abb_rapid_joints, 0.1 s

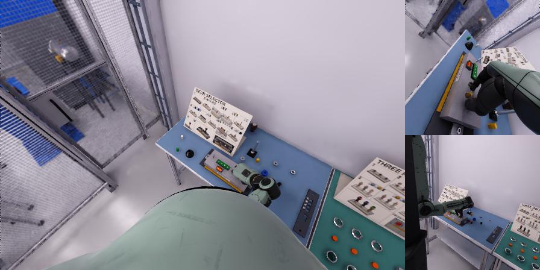R joints 42 -3 95 44 -81 -99, 473 -160 913, 26 -10 -96, 64 76 10, 14, tips 19 33 148, 20 81 150, 8 51 84, -13 49 74. Torso joints 843. Base. Camera 102 8 1813, 58 6 -81, 11 -99 0
MoveAbsJ [42.3,-2.5,95.0,43.6,-81.0,-99.2], vmax, fine, tool0;
g_MoveTo 14.2;
Set_thumb [18.5,32.7,147.7];
Set_index [20.1,80.6,150.3];
Set_middle [8.4,51.3,83.7];
Set_ring [-13.4,49.4,74.0];
Set_torso [842.9];
Set_base [0.0,0.0,0.0];

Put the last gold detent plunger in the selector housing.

MoveAbsJ [42.3,-2.5,95.1,43.6,-81.2,-99.1], vmax, fine, tool0;
g_MoveTo 19.5;
Set_thumb [20.5,27.3,148.7];
Set_index [20.3,78.6,150.1];
Set_middle [7.9,52.5,88.0];
Set_ring [-13.4,48.5,78.9];
Set_base [0.1,0.0,0.0];
